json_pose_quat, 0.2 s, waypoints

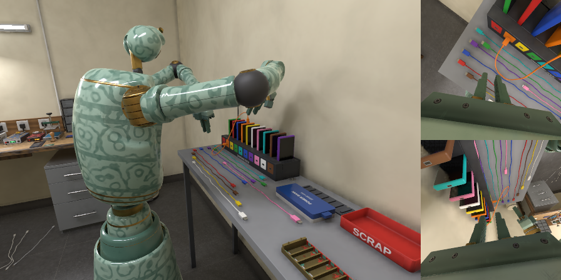R 542 -93 253, 0 66 -75, -100 0 0, 21. L 422 153 138, 22 16 -96, 40 -92 -6, 17. Base. Camera 35 -956 406, 33 91 -26, 93 -35 -4
{"right": {"position": [0.542, -0.093, 0.253], "rotation": [0.250, -0.662, 0.661, 0.249], "gripper": 0.021}, "left": {"position": [0.422, 0.153, 0.138], "rotation": [0.056, -0.971, -0.197, -0.124], "gripper": 0.017}, "base": [0.000, 0.000, 0.000]}

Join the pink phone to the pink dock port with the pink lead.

{"right": {"position": [0.524, -0.147, 0.245], "rotation": [0.219, -0.673, 0.672, 0.220]}, "left": {"position": [0.416, 0.131, 0.137], "rotation": [0.077, -0.950, -0.272, -0.133]}}
